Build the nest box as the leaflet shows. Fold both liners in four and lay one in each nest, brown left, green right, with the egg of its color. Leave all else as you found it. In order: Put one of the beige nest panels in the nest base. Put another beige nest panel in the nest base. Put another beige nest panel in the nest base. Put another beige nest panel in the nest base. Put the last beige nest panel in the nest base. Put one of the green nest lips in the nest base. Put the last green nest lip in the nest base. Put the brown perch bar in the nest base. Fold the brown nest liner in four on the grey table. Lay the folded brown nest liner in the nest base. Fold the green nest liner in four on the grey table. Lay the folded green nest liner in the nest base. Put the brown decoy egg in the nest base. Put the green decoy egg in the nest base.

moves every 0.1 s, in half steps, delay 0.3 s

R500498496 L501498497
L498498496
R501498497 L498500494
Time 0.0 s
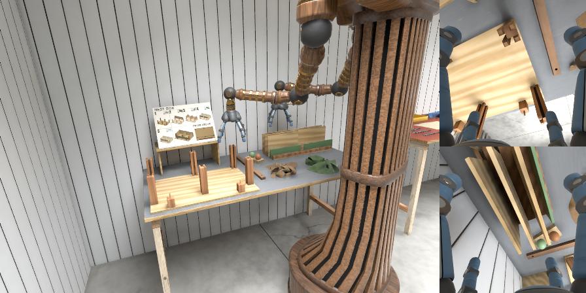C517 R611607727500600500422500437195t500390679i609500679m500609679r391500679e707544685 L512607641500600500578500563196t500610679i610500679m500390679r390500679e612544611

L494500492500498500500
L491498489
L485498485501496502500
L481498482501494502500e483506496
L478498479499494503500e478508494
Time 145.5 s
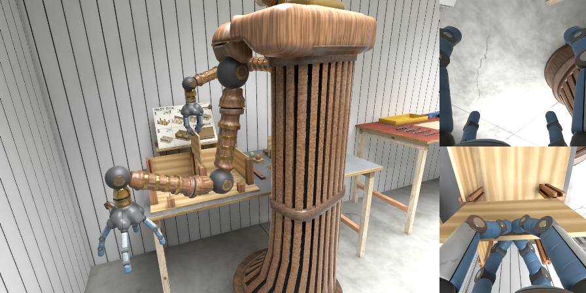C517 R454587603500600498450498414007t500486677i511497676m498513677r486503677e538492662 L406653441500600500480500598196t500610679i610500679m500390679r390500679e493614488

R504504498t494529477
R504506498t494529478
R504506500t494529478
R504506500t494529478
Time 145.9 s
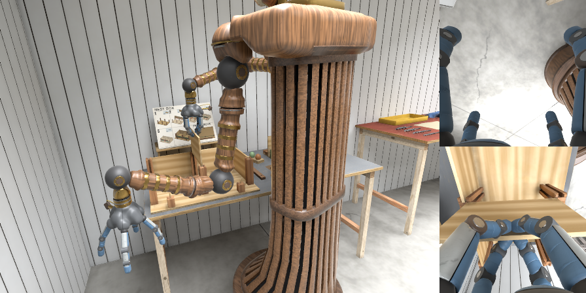C517 R454589603500600498450498414007t500486677i511497676m498513677r486503677e538494662 L406653441500600500480500598196t500610679i610500679m500390679r390500679e493614488

R503504501t494529478
R502504499t494529478e497500497
R504504498t494529478
R504502498t494529478
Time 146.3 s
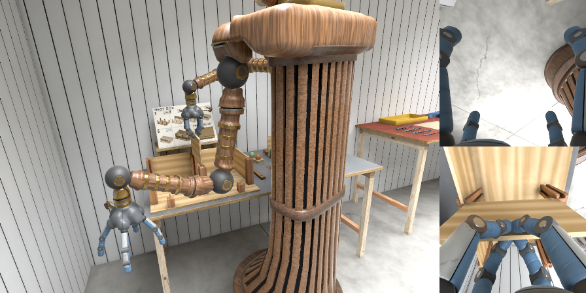C517 R454591603500600498450498414008t500486677i511497676m498513677r486503677e538495662 L406653441500600500480500598196t500610679i610500679m500390679r390500679e493614488

Rt494529478
Rt494529478
Rt494529478
Rt494529478
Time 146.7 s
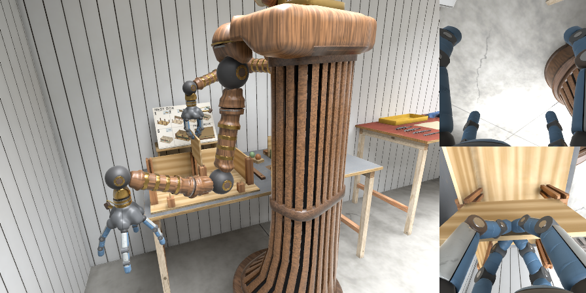C517 R454593603500600498450498414008t500486677i511497676m498513677r486503677e538495662 L406653441500600500480500598196t500610679i610500679m500390679r390500679e493614488

Rt494529478
R504500498t494529478
R504504500t494529478
R503506501t494529478
R503508501t494529478
R504508498t493529478
R504508498t493529478
R504508498t493529478
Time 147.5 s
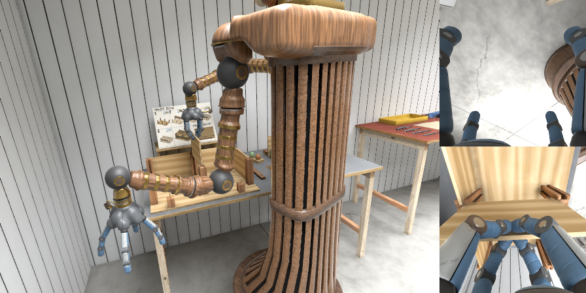C517 R454594603500600498450498414008t500486677i511497676m498513677r486503677e538496662 L406653441500600500480500598196t500610679i610500679m500390679r390500679e493614488

R504508500t493530478
R503508501t493530478
R503508501t493529477
R504508498t493530477
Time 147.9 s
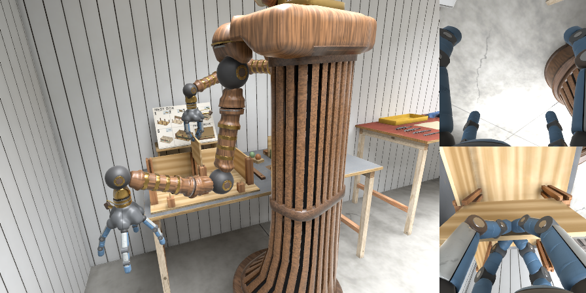C517 R454596603500600498450498414008t500486677i511497676m498513677r486503677e537498662 L406653441500600500480500598196t500610679i610500679m500390679r390500679e493614488

R504506498t493530477
R502508499t493530477e497502497
R503508501t493530477
R504508500t493530477
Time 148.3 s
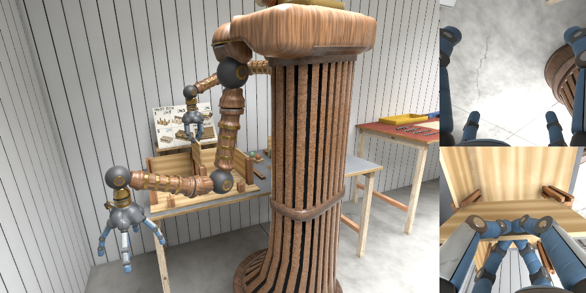C517 R454599603500600498450498414008t500486677i511497676m498513677r486503677e537499662 L406653441500600500480500598196t500610679i610500679m500390679r390500679e493614488

R504508500t493530477
R502508499t493530477
R502508499t493530477
R504508498t493530477
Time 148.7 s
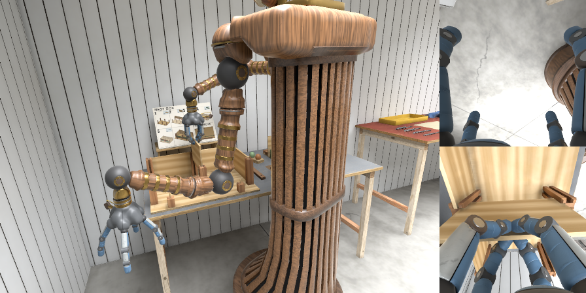C517 R454601603500600498450498414007t500486677i511497676m498513677r486503677e537500662 L406653441500600500480500598196t500610679i610500679m500390679r390500679e493615488

R504508498t493530477
R504508500t493530477
R504508500t493530477
R503506501t493530477
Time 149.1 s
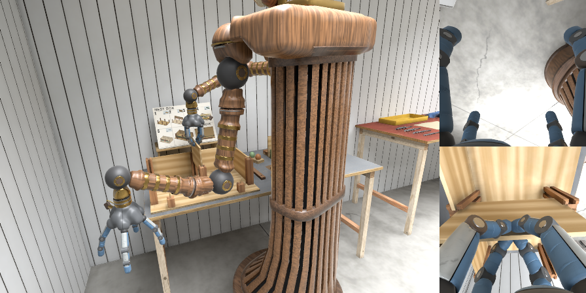C517 R454604603500600498450498414007t500486677i511497676m498513677r486503677e537502662 L406653441500600500480500598196t500610679i610500679m500390679r390500679e493615488

R502506499t493530477
R504508498t493530477
R504508498t493530477
R504508500t493530477e497502497
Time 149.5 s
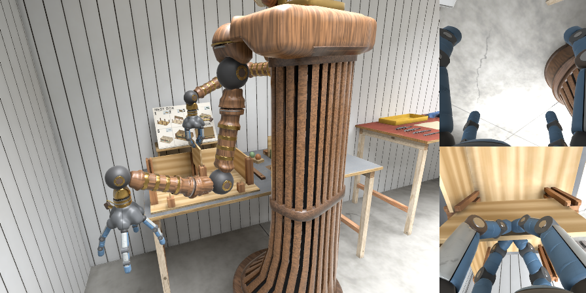C517 R454606603500600498450498414007t500486677i511497676m498513677r486503677e536504661 L406653441500600500480500598196t500610679i610500679m500390679r390500679e493615488

R504508500t493530477
R502508499t493530477
R502510499t493530477
R502508499t493530477
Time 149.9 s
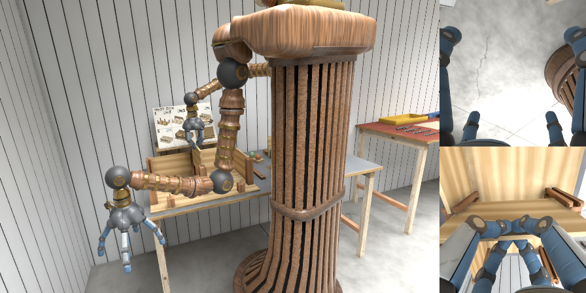C517 R454609603500600498450498414008t500486677i511497676m498513677r486503677e536505661 L406653441500600500480500598196t500610679i610500679m500390679r390500679e493614488

R504506498501500502500t493530477
R504506498t493530477
R503508501t493530477
R503508501t493530477
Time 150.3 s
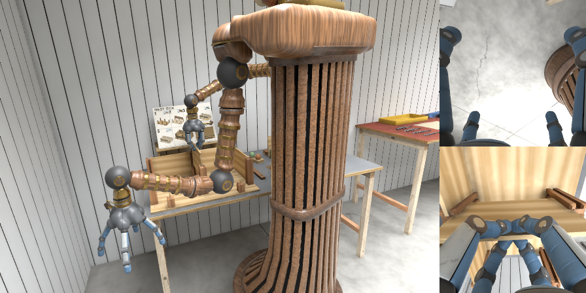C517 R454611603500600498450498414007t500486677i511497676m498513677r486503677e536506661 L406653441500600500480500598196t500610679i610500679m500390679r390500679e493614488

R504508500t493530477m520460464
R504508498t493530477
R502508499t493530477
R502508499t493530477
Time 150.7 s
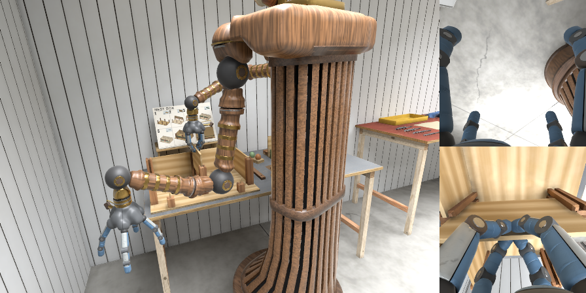C517 R454614603499600498450498414007t500486677i511497676m498513677r486503677e536508661 L406653441500600500480500598196t500610679i610500679m500390679r390500679e493614488

R504508500t493530477
R504508500t493530477
R503508501t493530477e493504494
R502508499t493530477e493502494
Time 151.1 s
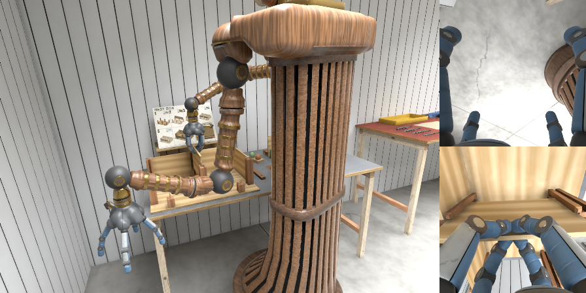C517 R454616603500600498450498414007t500486677i511497676m498513677r486503677e535509661 L406653441500600500480500598196t500610679i610500679m500390679r390500679e493614488

R502508499t493530477
R504508498t493530477
R504508500t493530477
R504508500t493530477
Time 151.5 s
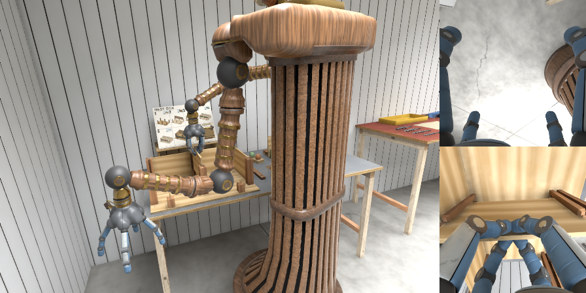C517 R454619603500600498450498414007t500486677i511497676m498513677r486503677e535511660 L406653441500600500480500598196t500610679i610500679m500390679r390500679e493614488

R503508501t493530477
R502508499t493530477
R502508499t493530477
R504508500t493530477
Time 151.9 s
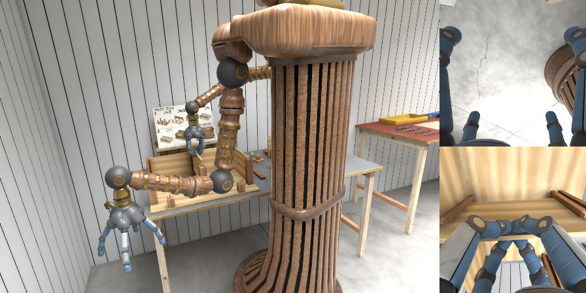C517 R454621603499600498450498414007t500486677i511497676m498513677r486503677e535512660 L406653441500600500480500598196t500610679i610500679m500390679r390500679e493614488

R504508500t493530477
R503508501t493530477
R502508499t493530477
R504508498t493530477
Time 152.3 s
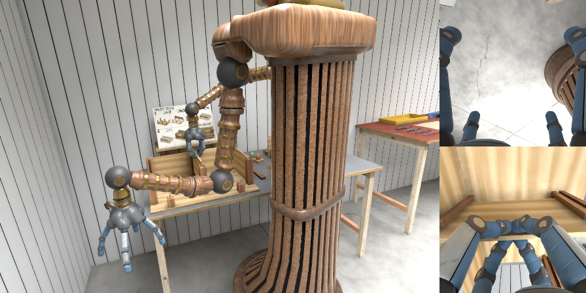C517 R454624603500600498450498414007t500486677i511497676m498513677r486503677e535514660 L406653441500600500480500598196t500610679i610500679m500390679r390500679e493614488

R504508498t493530477
R502508499t493530477
R502506499t493530477e493502494
R503504501t493530477
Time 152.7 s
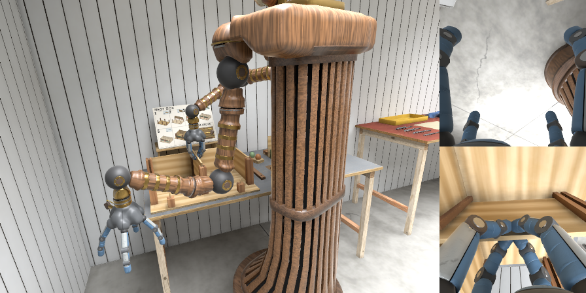C517 R454626603500600498450498414007t500486677i511497676m498513677r486503677e535516659 L406653441500600500480500598196t500610679i610500679m500390679r390500679e493614488

R503502501t493530477
R504504500t493530477
R504504498t493530477
R502504499t493530477
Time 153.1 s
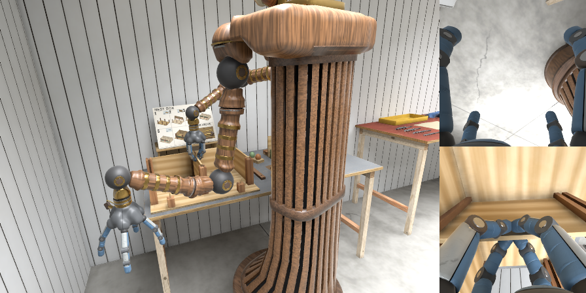C517 R454628603499600498450498414007t500486677i511497676m498513677r486503677e534516659 L406653441500600500480500598196t500610679i610500679m500390679r390500679e493614488

R502504499t493530477
R504504500t493530477
R504506500t493530477
Rt493530477
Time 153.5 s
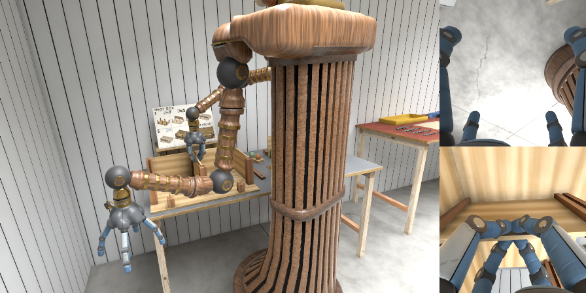C517 R454630603499600498450498414007t500486677i511497676m498513677r486503677e534517659 L406653441500600500480500598196t500610679i610500679m500390679r390500679e493614488

R502498499t493530477
Rt493530477
Rt493530477
Rt493530477
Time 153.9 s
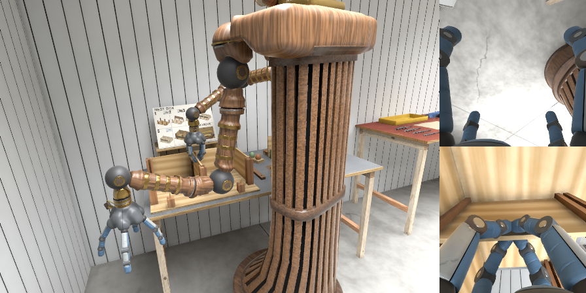C517 R454630603499600498450498414007t500486677i511497676m498513677r486503677e534517659 L406653441500600500480500598196t500610679i610500679m500390679r390500679e493614488

Rt493530477
Rt493530477
Rt496523484i472517479m515466473r531484476
Rt498508496i490504495m504488494r511496494
R504500500t500499500i501500500m500501500r499500500
Rt500499500
Rt500499499i502501499m501501499r499499499
Rt500499499i502501500m501501499r499499499
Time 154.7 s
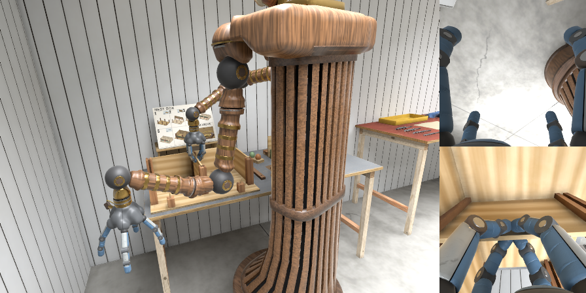C517 R454630603499600498450498414009t500485678i512496677m497514678r485503677e534517658 L406653441500600500480500598196t500610679i610500679m500390679r390500679e493614488

Rt500495500i508502501m502506500r495498500
Rt500490501i512504502m503511501r490497501
Rt500490501i512504502r490497502
Rt500496501i506502502m501505501r494498502
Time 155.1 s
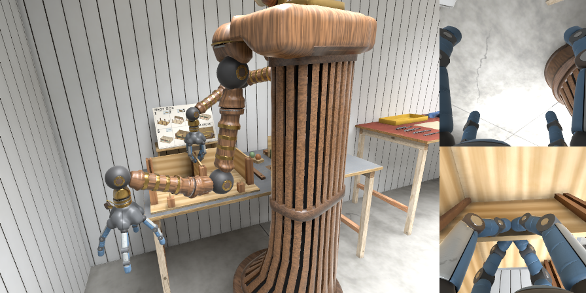C517 R454630603499600498450498414014t500482677i515495676m497517677r483504677e534517659 L406653441500600500480500598196t500610679i610500679m500390679r390500679e493614488

R502496499i502501501r498499501
R502492499
R502486499
R504476498
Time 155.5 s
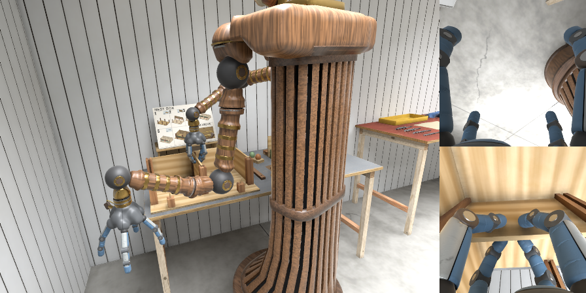C517 R454630603499600498450498414033t500473679i526499679m500526678r473500679e534517659 L406653441500600500480500598196t500610679i610500679m500390679r390500679e493614488

R504466500
R506458504
R509456507e508472509
R512452512e508470509
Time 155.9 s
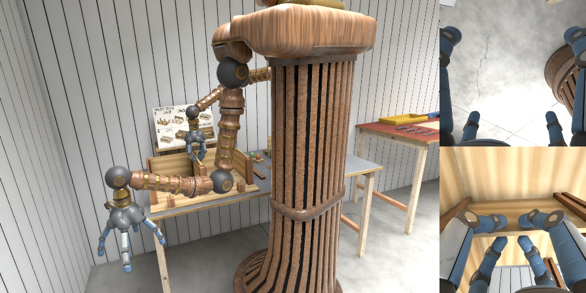C517 R454625603499600498450498414032t500474679i526500679m500526679r473500679e535515660 L406653441500600500480500598196t500610679i610500679m500390679r390500679e493614488

R514452513e514470513
R514464512
R509478507
R505490502
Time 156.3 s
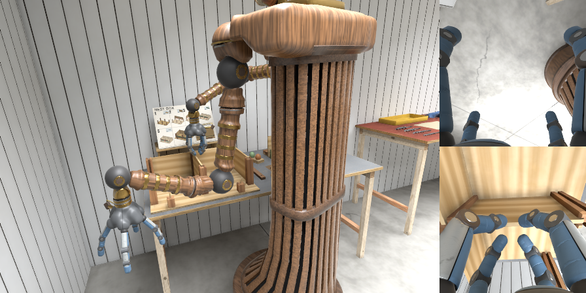C517 R456616605499600498450498414032t500474679i526500679m500526679r473500679e537510662 L406653441500600500480500598196t500610679i610500679m500390679r390500679e493614488

R503496501
hold
hold
B502504500
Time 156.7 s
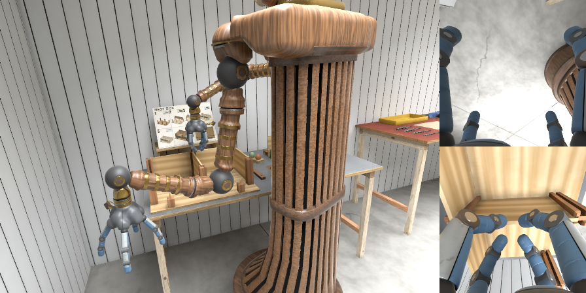C517 R457612607499600498450498414032t500474679i526500679m500526679r473500679e539507664 L406653441500600500480500598196t500610679i610500679m500390679r390500679e493614488

B506514500
B511527500
B515536500
B516538500
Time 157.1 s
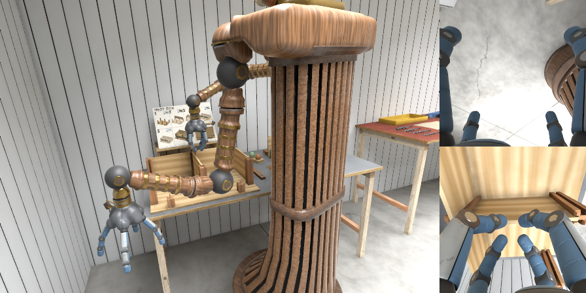C517 R456612607499600498450498414032t500474679i526500679m500526679r473500679e538507663 L405653440500600500480500598196t500610679i610500679m500390679r390500679e493614488

B513532501
B508519501
hold
hold
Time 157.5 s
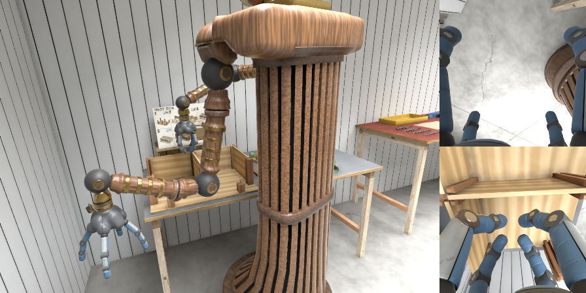C517 R439613602500600498450498414032t500474679i526500679m500526679r473500679e524507659 L388654436500600500480500598196t500610679i610500679m500390679r390500679e478614484

hold
hold
hold
hold
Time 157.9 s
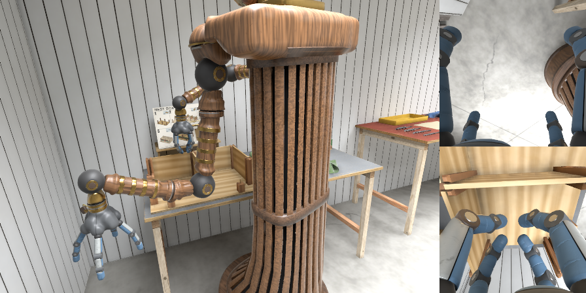C517 R438612602499600498450498414032t500474679i526500679m500526679r473500679e520506659 L387652435500600500480500598196t500610679i610500679m500390679r390500679e474614483

hold
hold
hold
hold
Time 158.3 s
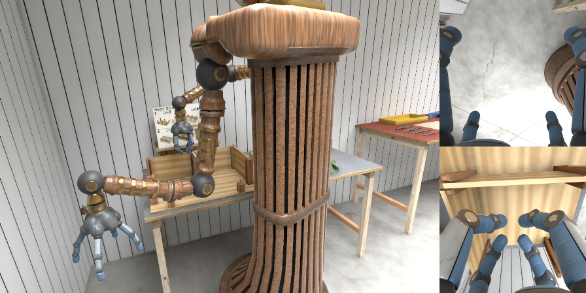C517 R436613601500600498450498413032t500474679i526500679m500526679r473500679e519507658 L386654435500600500480500598196t500610679i610500679m500390679r390500679e473614482

R504498500
R507500501
R516498506500504500500
R528498514500506500500
